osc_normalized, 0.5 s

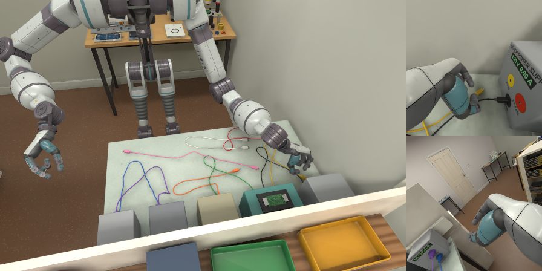R 607 -394 160, 74 51 -44, 57 -82 1, 12, tips 22 35 153, 23 80 155, 8 55 93. L 722 620 36, 47 15 -87, 32 -95 1, 11, tips 24 -36 133, 26 -81 136, 9 -54 93. Base. Camera 1180 28 943, -63 17 -76, 21 98 4

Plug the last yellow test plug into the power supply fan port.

[0.000, 0.000, 0.000, 0.000, 0.000, 0.000, 0.80, 0.000, 0.000, 0.000, 0.000, 0.000, 0.000, 0.000, 0.000, 0.000, -0.011, 0.043, -0.051, 0.007, -0.003, 0.003, 0.81, 0.000, 0.000, 0.000, 0.000, 0.000, 0.000, 0.000, 0.000, 0.000, 0.000, 0.000, 0.000]
